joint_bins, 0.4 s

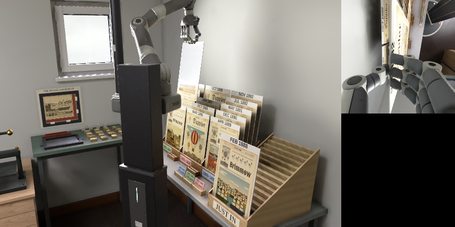R joints -62 50 -112 78 -7 144 121, 548 56 823, 4 -4 -100, -85 52 -5, 0, tips 0 -27 176, 30 -7 167, 0 -7 167, -30 -7 167. Torso joints 991. Base. Camera -1248 -909 820, 82 52 -23, 53 -85 -3

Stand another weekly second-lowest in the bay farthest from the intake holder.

155 133 167 62 146 135 180 0 128 128 128 128 128 128 128 128 128 128 128 128 126 128 128 128
